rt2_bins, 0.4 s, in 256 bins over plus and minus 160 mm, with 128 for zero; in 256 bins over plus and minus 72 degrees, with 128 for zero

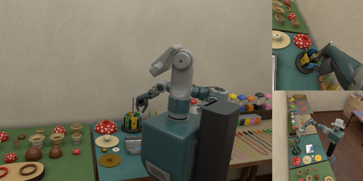R 535 -335 147, 9 5 -99, 97 23 10, 7, tips 15 31 124, 15 62 126, 7 43 74, -10 40 66, -22 39 60. Base. Camera -314 581 653, 67 -68 -29, -70 -71 5

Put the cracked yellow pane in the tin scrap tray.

0 121 139 124 128 126 102 237 128 128 128 128 128 128 128 128 128 128 128 128 128 128 128 128 128 128
